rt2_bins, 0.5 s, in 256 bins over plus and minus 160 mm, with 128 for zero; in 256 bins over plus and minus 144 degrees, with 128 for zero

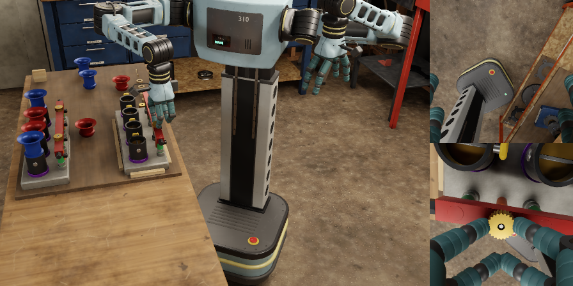R 485 -96 983, 0 0 -100, -70 -71 0, 17, tips 18 -17 130, 19 17 131, -19 4 126, -19 -6 127. L 355 353 1132, 0 0 -100, 87 -50 0, 112, tips 19 66 131, 19 -66 131, -19 -66 131, -19 66 131. Base. Camera 1592 489 1702, -79 -30 -54, -36 93 1

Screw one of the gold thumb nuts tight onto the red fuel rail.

0 142 129 129 128 128 74 250 128 128 128 128 128 128 128 128 128 128 128 128 128 128 128 128 128 128 0 128 128 128 128 128 128 128 128 128 128 128 128 128 128 128
